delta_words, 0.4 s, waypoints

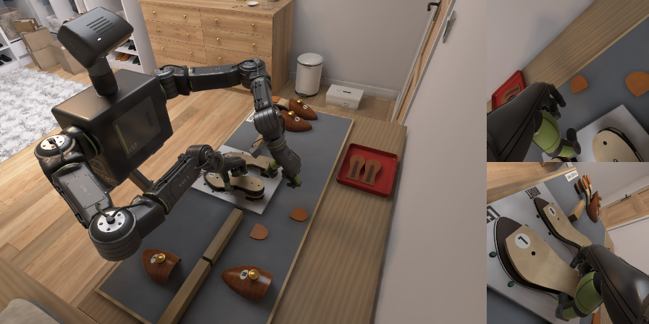R -58 718 655, 28 95 -15, 45 1 89, 31, tips 15 15 110, 15 78 111, 7 45 63, -10 42 56, -22 42 51. L 85 683 619, -21 97 12, -85 -24 46, 27, tips 16 -18 106, 16 -76 108, 6 -44 74, -9 -40 66, -22 -39 59. Base. Camera 775, -3 69 72, 100 5 0

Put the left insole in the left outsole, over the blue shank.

R down 6 close 14t501511498i502490498m500500500r500500500l500500500 L near 1 close 1t500500500i500500500m500500500r500500500l500500500 B500500500
